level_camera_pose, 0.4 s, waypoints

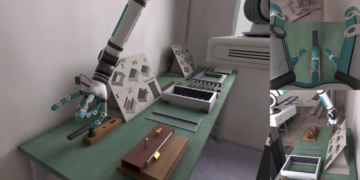R -181 321 593, -32 80 -51, -15 48 86, 95, tips 0 -113 134, 103 -33 136, 23 31 147, 9 -12 120, -36 -12 146. Base. Camera 423, 0 32 95, 100 -1 0
R455580398468580449485548586095t500500500i500500500m500500500r500500500l500500500 B500500500

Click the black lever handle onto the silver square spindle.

R455587398468580449485549586095t500501500m500501500
